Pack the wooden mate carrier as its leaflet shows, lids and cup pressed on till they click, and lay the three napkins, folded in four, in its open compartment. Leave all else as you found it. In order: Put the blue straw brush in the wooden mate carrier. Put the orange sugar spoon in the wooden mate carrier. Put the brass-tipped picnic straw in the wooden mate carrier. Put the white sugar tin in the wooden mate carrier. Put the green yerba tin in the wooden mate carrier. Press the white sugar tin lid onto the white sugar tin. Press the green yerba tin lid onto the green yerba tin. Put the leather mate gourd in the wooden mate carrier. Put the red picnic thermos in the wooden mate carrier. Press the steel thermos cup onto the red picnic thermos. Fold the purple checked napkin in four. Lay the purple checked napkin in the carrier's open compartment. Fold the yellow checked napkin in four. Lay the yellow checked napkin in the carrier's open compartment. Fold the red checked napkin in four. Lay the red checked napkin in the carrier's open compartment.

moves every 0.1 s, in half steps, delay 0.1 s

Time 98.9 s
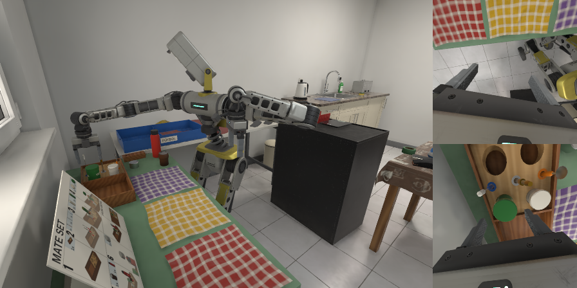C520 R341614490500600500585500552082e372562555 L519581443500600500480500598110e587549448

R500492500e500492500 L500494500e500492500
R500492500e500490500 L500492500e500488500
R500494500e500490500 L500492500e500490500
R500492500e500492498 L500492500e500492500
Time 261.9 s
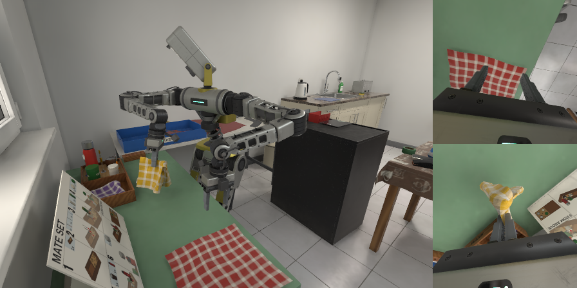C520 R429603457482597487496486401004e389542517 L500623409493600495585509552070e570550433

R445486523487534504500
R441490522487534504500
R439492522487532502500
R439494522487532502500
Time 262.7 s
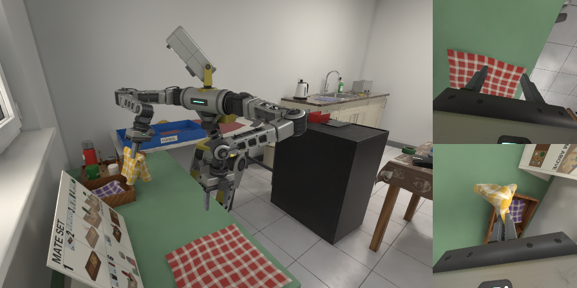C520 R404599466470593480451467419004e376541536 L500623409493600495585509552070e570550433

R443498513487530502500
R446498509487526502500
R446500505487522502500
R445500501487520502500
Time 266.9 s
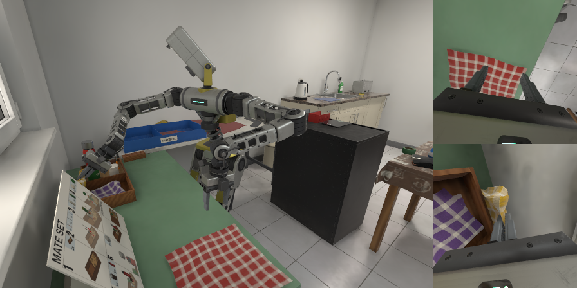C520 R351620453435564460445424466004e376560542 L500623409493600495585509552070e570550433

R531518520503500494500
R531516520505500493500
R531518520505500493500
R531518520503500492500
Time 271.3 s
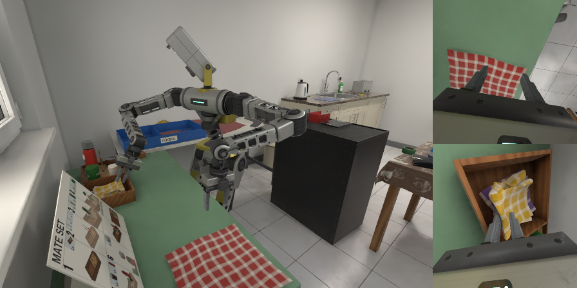C520 R383632473456586473427449455020e374563548 L500623409493600495585509552070e570550433

R527468509502500498500
R531468507503500496508
R544464503506500491500
R556460504508500487507
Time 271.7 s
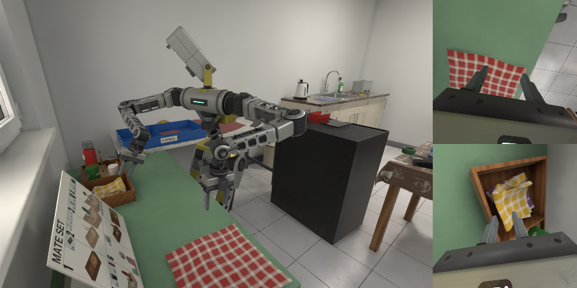C520 R389625474458587474426451454031e374560548 L500623409493600495585509552070e570550433

R569464502508500487500
R576474497508500487508
R583486492508500487500
R587494489508500489507
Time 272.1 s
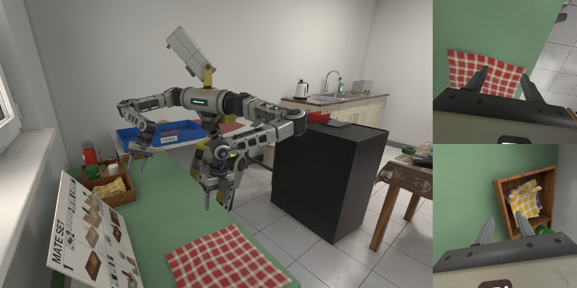C520 R407618474468593480421463451046e377558538 L500623409493600495585509552070e570550433

R589500487508500489500
R586500486506500489505
R575500489506500491500
R562500492505500493500
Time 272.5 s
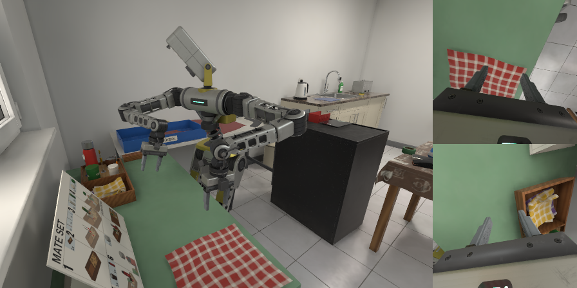C520 R423618471475595484419470450058e382560529 L500623409493600495585509552070e570550433

R544500493503500494500
R529500495501500496500
R514500498
R504500499500500500503
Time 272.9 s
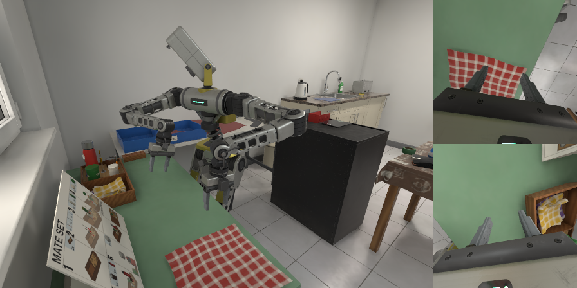C520 R432618470478597486418474450058e387562522 L500623409493600495585509552070e570550433

hold
hold
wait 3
B499500500
B491500500
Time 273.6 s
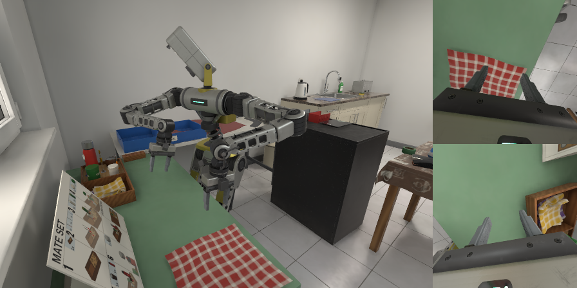C520 R432618470478597486418474449061e387562522 L500623409493600495585509552070e570550434

B476500500
B461500499
R503498505 B451500499
B447500499
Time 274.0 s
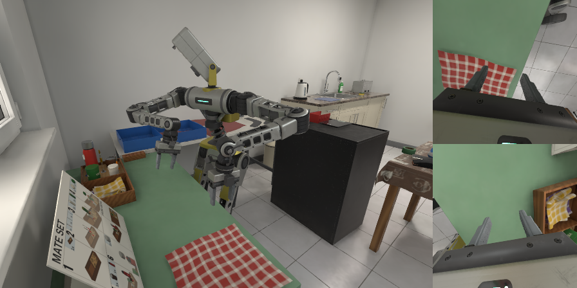C520 R439618479478597486418474450061e393562529 L507623419493600495585509552070e576550440

B451500499
B461500499
B475500500
hold
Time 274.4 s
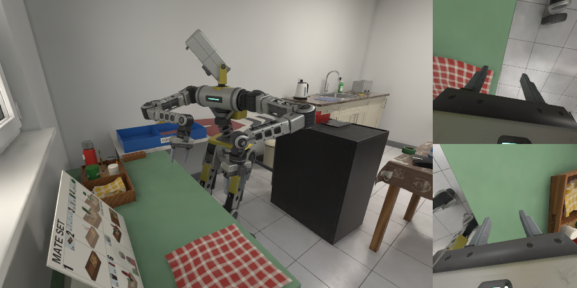C520 R452618495478596486418474450061e406562545 L519623434492600495585509551070e589550456

B501500506
B503500514
B501500523
L504498501 B499500532
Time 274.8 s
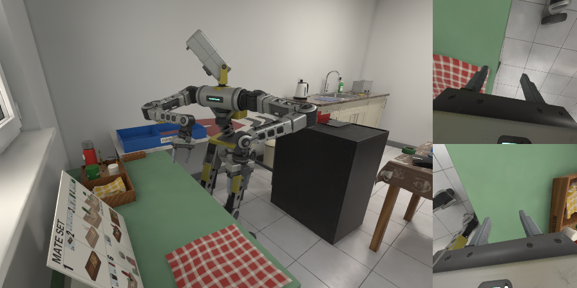C520 R454618493478597486419474447061e408562543 L524623435493600495583509555070e594550461

B499500540
B500500548
R502500498 B500500555
B500500561
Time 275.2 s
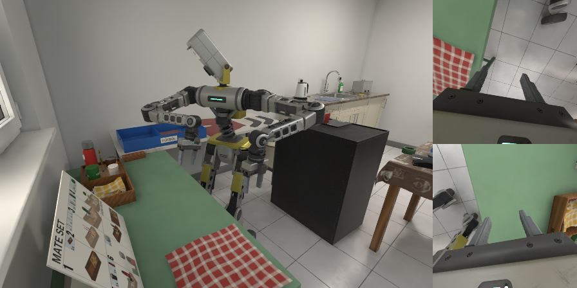C520 R466618485481597483428474436061e413562528 L543623437494600494575509566070e608550473

L502500500 B499500566
B500500571
B500500576
B500500579
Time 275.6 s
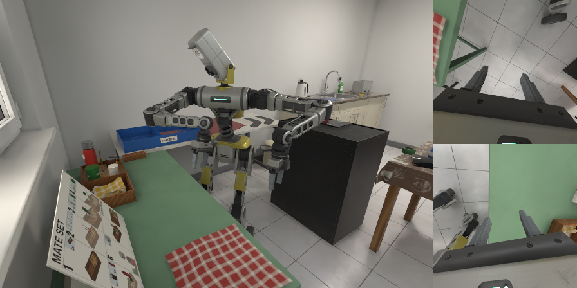C520 R484618476485597479443474422061e423562507 L570623446495600493559509580070e626550495

B500500581
L502500502500498500500 B500500582
B500500582
L500500500 B500500581
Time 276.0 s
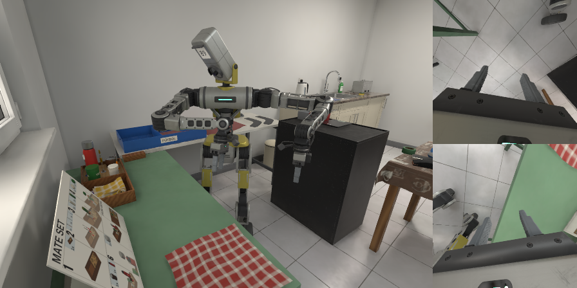C520 R507618471490597476464474410061e441562486 L598623463497600492537509593070e640550525

B500500579
B500500576
B500500572
B500500568
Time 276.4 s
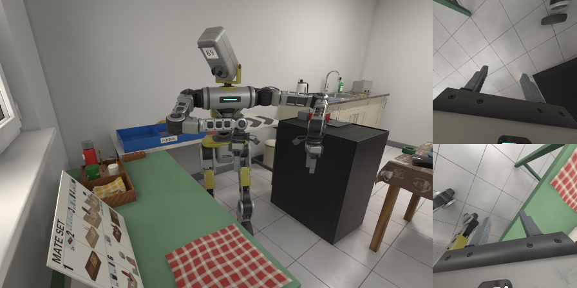C520 R527618471495597474483474405061e456562474 L617623482499600491517509598070e646550547

B500500562
B500500556
B500500549
L498500498 B500500542
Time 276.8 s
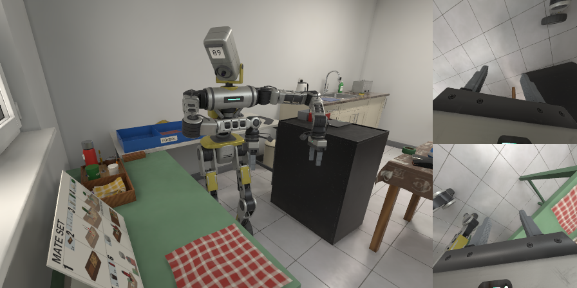C520 R546618476500597474502474403061e479562463 L632623504500600491497509600070e647550577

R498500500 B500500533
B500500525
B500500516
L498500498500502500500 B500500507
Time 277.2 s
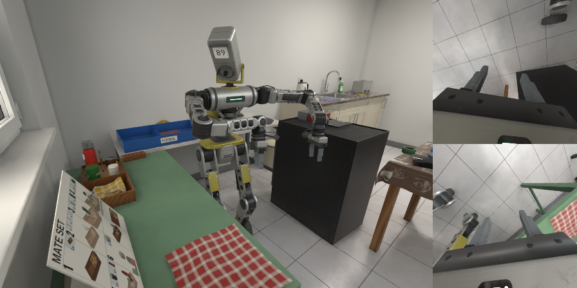C520 R552618478503597474510474404061e486562461 L636623513501600491490509599070e645550586

B505500501
R498500498 B516500500
B530500500
B543500500
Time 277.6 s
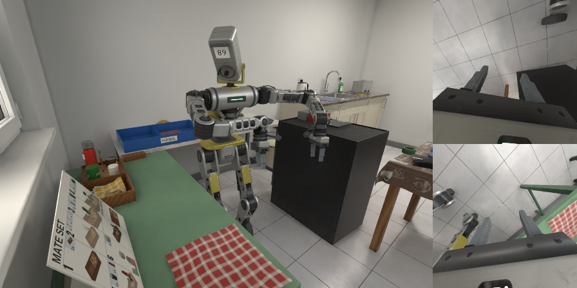C520 R555618473503596474510474404061e490562454 L639622508501600491490509599070e648550582

B552500500
B559500500
B562500500
B562500500
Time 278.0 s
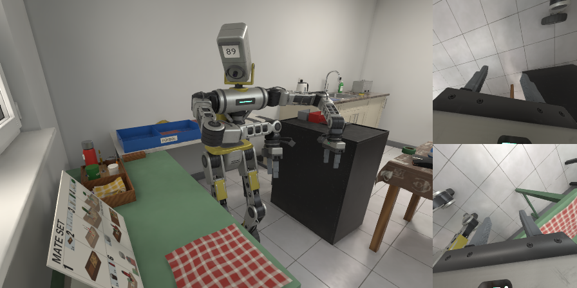C520 R566618450503597474510474404061e500562432 L650623485501600491490509599070e659550559

B559500500
B554500500
B545500500
B533500500
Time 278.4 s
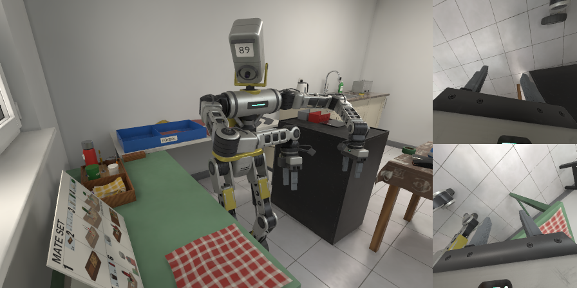C520 R577618428503597474510474404061e511562411 L661623464501600491490509599070e669550538

L499498504500500500500 B520500500
R499498504
L500498502 B501500495
B501500487
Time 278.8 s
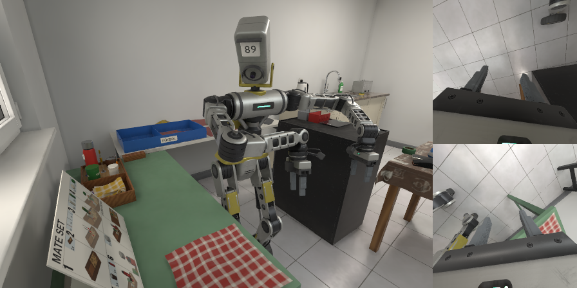C520 R579618424503597474510474404061e513562406 L663623459501600491490509599070e671550533

B504500477
B506500469
R498500500 L498500498 B507500461
B509500453
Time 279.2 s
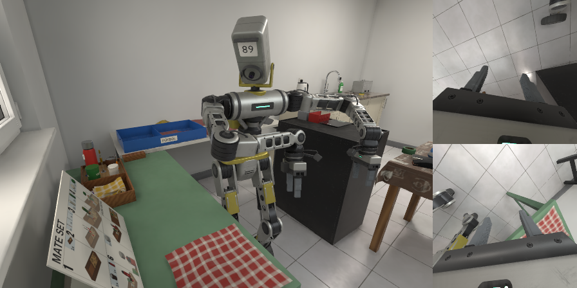C520 R571618419500597474501474403061e504562407 L658623446500600491499509600070e674550519

B510500446
B511499440
B512499434
R498500500 L498500498 B512499429
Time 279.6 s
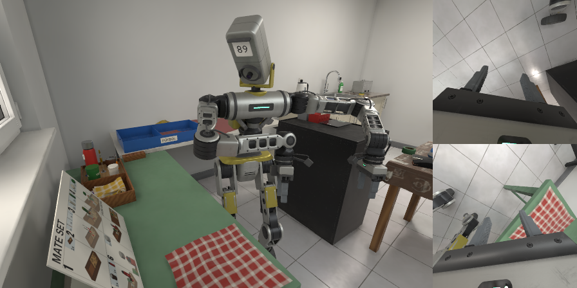C520 R556618411496597474484474405061e487562411 L646623422499600491517509598070e674550491

B513499425
B513499421
B514499419
B514499418
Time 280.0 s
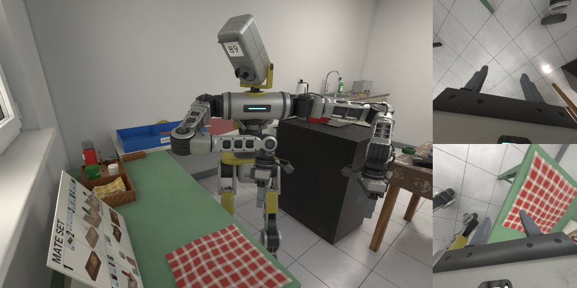C520 R533618405490597476462474411061e467562422 L623623395497600492540509591070e667550455

B514499418
B514499419
B514499421
B514499423
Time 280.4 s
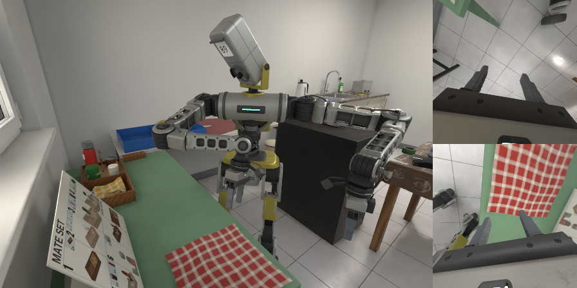C520 R509618405484597479442474423061e449562437 L594623372495600493561509579070e651550420

B513499426
B512499431
B511499437
B510500443
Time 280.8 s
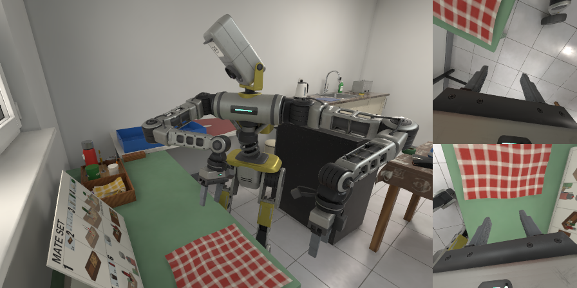C520 R489618409480597483427474437061e437562453 L565623360494600494576509564070e631550394

L502500500 B508500450
B507500457
B506500465
B505500473
